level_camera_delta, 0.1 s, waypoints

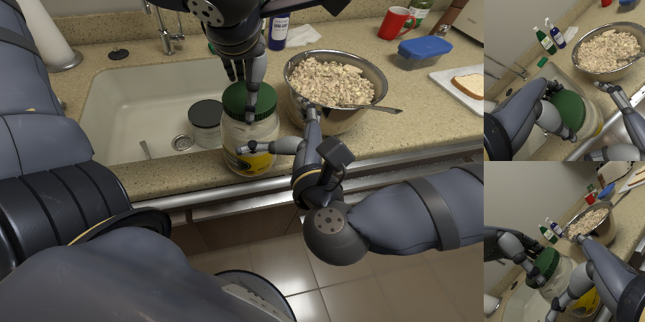R 48 284 286, -69 23 69, 71 0 71, 96, tips 15 -37 106, 21 130 107, 4 131 108, -12 131 105, -31 125 83. L 23 249 316, 10 99 -4, -5 -3 -100, 92, tips 7 9 123, 23 -96 125, 4 -100 125, -12 -98 121, -28 -92 108. Camera 1346, 0 82 57, 100 0 0

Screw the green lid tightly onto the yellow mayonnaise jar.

R500499499500500500500t500501500i500500500m500500500r500500500l500500500 L499500498500500501486t502455501i496526500m500517499r501506501l500500500
